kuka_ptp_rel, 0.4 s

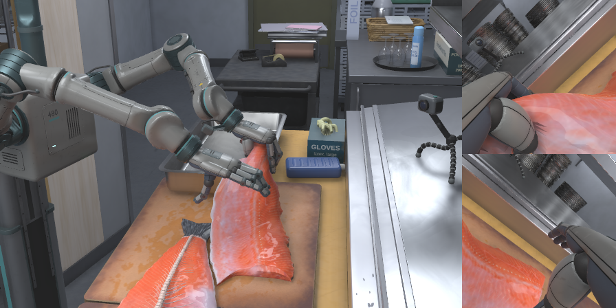R joints 136 16 26 78 -37 -21 18, 723 -111 1059, 21 7 -98, 93 30 22, 93, tips 15 -33 108, 21 126 103, 4 127 107, -13 127 104, -31 121 81. L joints 119 31 59 89 -98 -70 101, 694 119 1037, 25 6 -97, -95 -19 -25, 8, tips 16 -38 120, 22 -63 123, 4 -59 122, -12 -56 119, -28 -57 108. Torso joints 792. Camera 1290 -1114 1626, -46 81 -37, 87 49 -2

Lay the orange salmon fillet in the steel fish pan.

R: PTP_REL {A1 -11.36, A2 -3.76, A3 5.36, A4 -10.52, A5 1.41, A6 -2.15, A7 -4.28}
L: GRIP(0.0)
